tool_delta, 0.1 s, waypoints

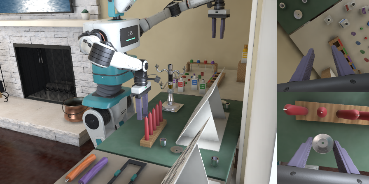R -5 571 1245, 0 100 0, -45 0 -89, 55. L 495 266 1734, 0 100 0, -65 0 76, 46. Base. Camera 1426, -2 34 94, 100 5 0

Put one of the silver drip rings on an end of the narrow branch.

R497454437500500500492 L500500500500500501500 B500500500
